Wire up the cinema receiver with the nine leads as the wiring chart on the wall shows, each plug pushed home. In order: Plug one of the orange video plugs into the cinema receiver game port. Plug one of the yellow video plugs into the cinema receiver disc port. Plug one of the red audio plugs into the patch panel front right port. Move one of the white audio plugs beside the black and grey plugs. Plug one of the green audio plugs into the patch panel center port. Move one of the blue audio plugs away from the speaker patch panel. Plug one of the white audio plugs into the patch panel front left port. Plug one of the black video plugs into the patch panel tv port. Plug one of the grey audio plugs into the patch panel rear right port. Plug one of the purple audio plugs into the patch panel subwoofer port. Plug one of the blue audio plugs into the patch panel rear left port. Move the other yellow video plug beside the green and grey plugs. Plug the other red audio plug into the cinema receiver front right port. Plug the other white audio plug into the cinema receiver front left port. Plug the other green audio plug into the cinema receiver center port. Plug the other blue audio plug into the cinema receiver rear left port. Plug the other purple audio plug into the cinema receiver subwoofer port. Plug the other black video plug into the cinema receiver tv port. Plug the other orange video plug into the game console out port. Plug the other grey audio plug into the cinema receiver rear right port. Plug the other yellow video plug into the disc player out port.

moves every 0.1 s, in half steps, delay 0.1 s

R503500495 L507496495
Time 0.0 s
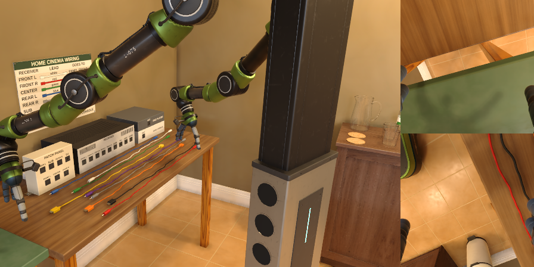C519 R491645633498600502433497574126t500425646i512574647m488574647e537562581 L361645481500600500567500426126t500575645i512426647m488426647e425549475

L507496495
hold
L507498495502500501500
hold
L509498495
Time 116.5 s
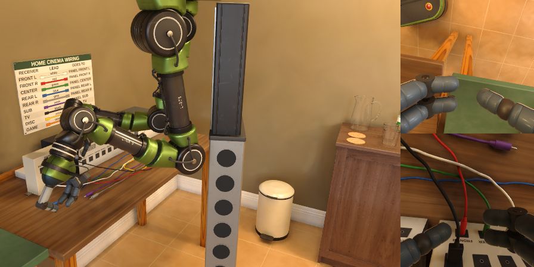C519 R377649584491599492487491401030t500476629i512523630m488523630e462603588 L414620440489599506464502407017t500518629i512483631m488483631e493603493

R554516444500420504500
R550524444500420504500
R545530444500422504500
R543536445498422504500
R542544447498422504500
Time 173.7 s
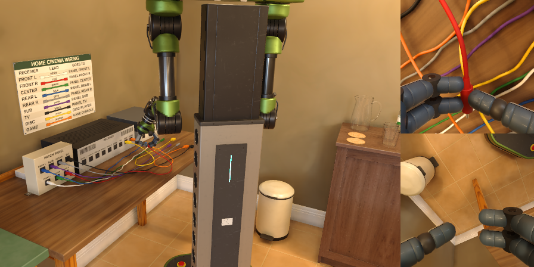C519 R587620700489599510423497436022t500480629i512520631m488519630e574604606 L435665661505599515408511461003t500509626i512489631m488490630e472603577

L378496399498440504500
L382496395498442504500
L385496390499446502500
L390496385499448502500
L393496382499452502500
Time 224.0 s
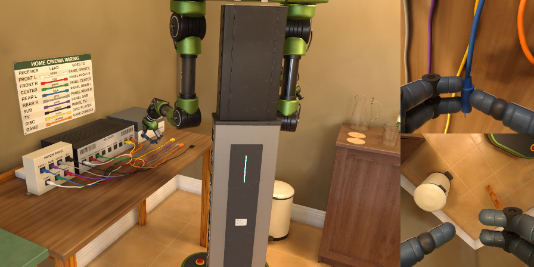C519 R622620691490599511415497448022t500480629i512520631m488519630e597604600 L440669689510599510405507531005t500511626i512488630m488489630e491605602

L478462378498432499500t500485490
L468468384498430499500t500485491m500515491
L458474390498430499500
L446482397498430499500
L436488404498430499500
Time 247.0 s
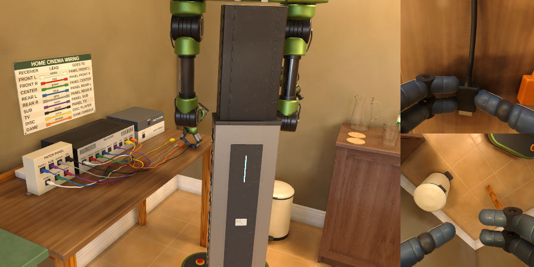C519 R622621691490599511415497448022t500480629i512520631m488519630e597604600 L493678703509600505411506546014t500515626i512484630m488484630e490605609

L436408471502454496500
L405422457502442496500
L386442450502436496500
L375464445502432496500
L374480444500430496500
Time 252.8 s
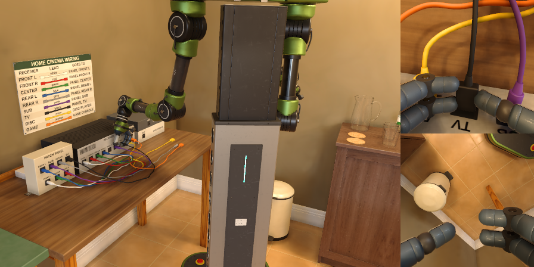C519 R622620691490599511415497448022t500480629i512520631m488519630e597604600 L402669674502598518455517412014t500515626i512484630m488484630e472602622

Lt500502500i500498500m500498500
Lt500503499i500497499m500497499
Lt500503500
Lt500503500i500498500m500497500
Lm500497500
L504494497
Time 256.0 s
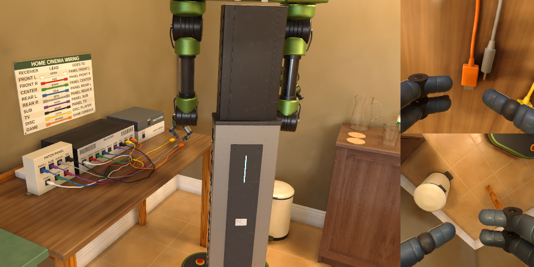C519 R622620691490599511415497448022t500480629i512520631m488519630e597604600 L478670708508599506408505539029t500524630i512478630m488477631e489605612

L505518513t500497498i500502499m500502499
L506528519t500499500i500500501m500501500
L505534516498502499500i500501500m500501500
L505536513
L503534508i500501500
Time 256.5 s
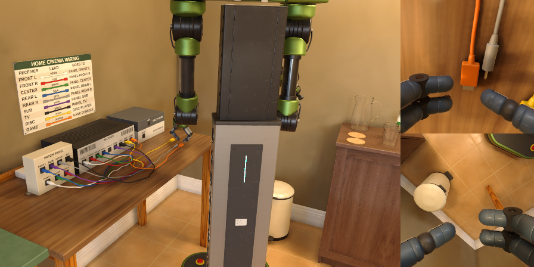C519 R622621691490599511415497448022t500480629i512520631m488519630e597604600 L479674711508599506408505540026t500522629i512478631m488478630e489604615

L501530503
L503522499
L509514495
L518506491
L524502487
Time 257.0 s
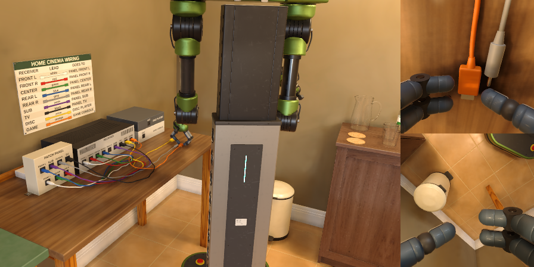C519 R622620691490599511415497448022t500480629i512520631m488519630e597604600 L480679712508599505409506540026t500522630i512479630m488479630e489604617

L523500485
L510502476
L494504468
L487506471
L489508481
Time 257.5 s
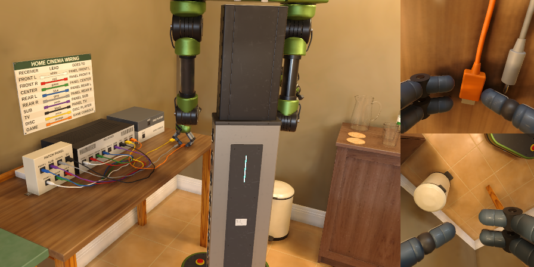C519 R622621691490599511415497448022t500480629i512520631m488519630e597604600 L483680708508600506409505540026t500522630i512479630m488479630e490605614

hold
hold
hold
hold
Lt500502502
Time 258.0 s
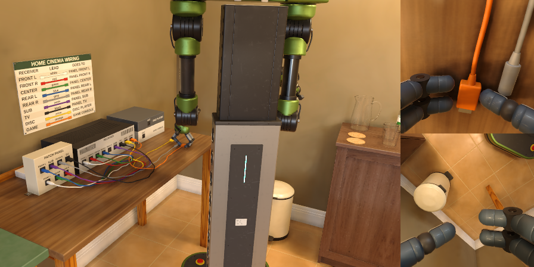C519 R622621691490599511415497448022t500480629i512520631m488519630e597604600 L482680707508600506409505540025t500521628i512479630m488479630e490605612

L500506496t500497501i500505500m500505500
L500508496
L500510496t500496501i500505500m500505500
L500510496t500501501i500505500m500500501
Lt500499500i500502499m500502499
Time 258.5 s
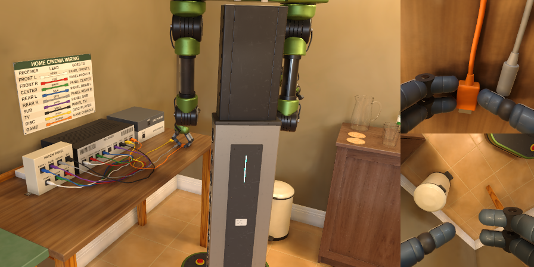C519 R622620691490599511415497448022t500480629i512520631m488519630e597604600 L481680707508600506409505540018t500518628i512483631m488483631e490605612

Lt500491495i500507496m500508496
L500504496t500484490i500512493m500514492
L500488496t500482489i500514492m500515492
L500470496501494498500
L495446497501482498500t500484491
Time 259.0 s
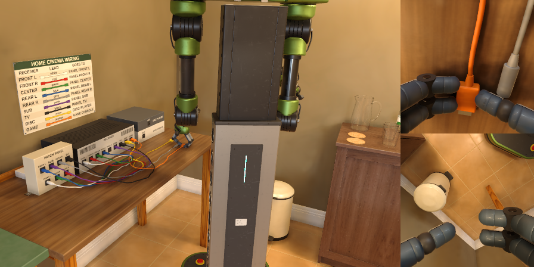C519 R622621691490599511415497448022t500480629i512520631m488519630e597604600 L481680706508600505409505540014t500516626i512485629m488484630e490605612

L482438500501466498500
L462440506501452498500m500515492
L444450510501442498500
L431464513501436498500
L426476515501434498500
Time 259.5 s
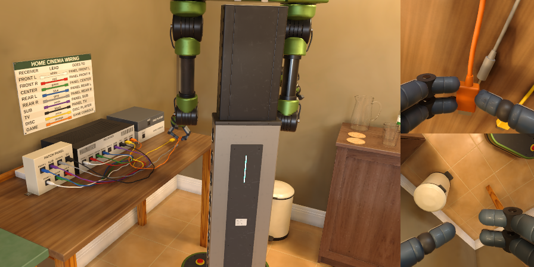C519 R622620690490599511415497448022t500480629i512520631m488519630e597604600 L475670707508599509401506514014t500516626i512485629m488484630e489605613

L426486515501432498500
L427492513500432500500
L428496511500432500500
L427498513500432500500
L427500513501432498500
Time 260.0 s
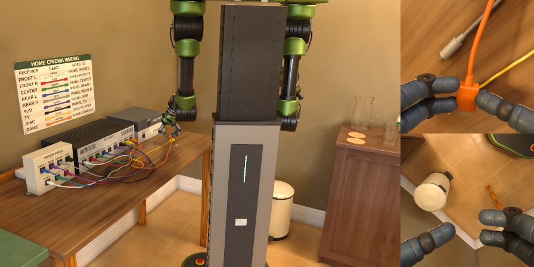C519 R622620691490599511415497448022t500480629i512520631m488519630e597604600 L461668710504599512405508469014t500516626i512485629m488484630e487603623

L425500512501432498500
L422502513501432498500
L420504516500432500500
L420508518501436498500
L421512519500444500500
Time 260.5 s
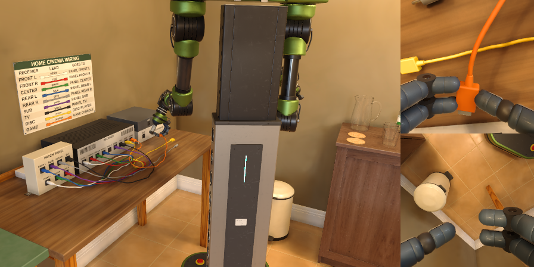C519 R622620691490599511415497448022t500480629i512520631m488519630e597604600 L446668714499599514430509429014t500516626i512485629m488484630e482600634

L428518520500454500500
L437522520500468500500
L451522518
L465516512
hold
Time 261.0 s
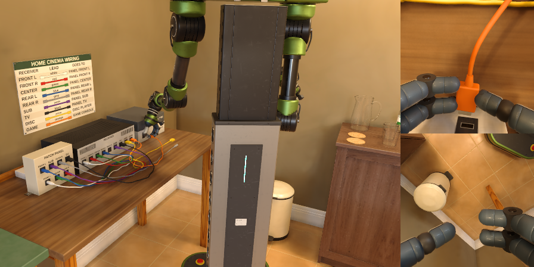C519 R622620691490599511415497448022t500480629i512520631m488519630e597604600 L432673718497599513450510414014t500516626i512485629m488484630e474594647

Lt500485492i500515492
L498500499
hold
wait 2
L498498499500498500500
L496500500498496499500
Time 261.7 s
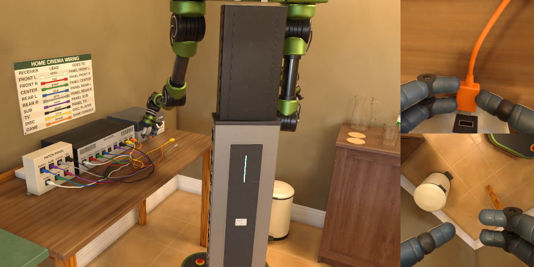C519 R622620691490599511415497448022t500480629i512520631m488519630e597604600 L431674718496599513450510414014t500516627i512485629m488484630e472593649

L492500503497494496500
L489498504497494496500
L488498505497494496500
L489498504497494496500
L489498504497494496500
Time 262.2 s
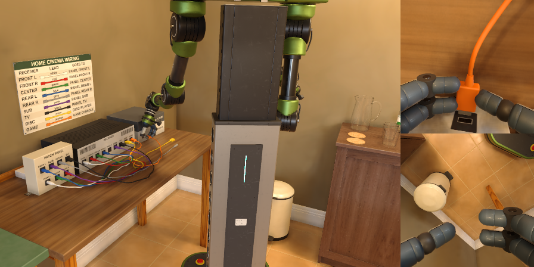C519 R622620691490599511415497448022t500480629i512520631m488519630e597604600 L429674719497599512453509412014t500516627i512485629m488484630e470591652

L489498504
L489498504
L488498505
L488498505
L488500505
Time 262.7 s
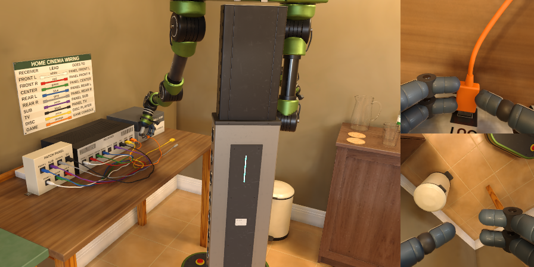C519 R622620691490599511415497448022t500480629i512520631m488519630e597604600 L427674720499599510456509411014t500516627i512485630m488484629e468588655

L486500506
L483500507
L482500509
L479498510
L477498511
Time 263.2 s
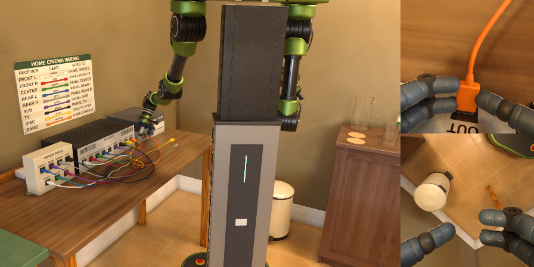C519 R622621690490599511415497448022t500480629i512520631m488519630e597604600 L426674721499600510456508411014t500516627i512485630m488484629e467586657

L477498511
Lt500484490m500514493
L482498509
L488498507
L491498505
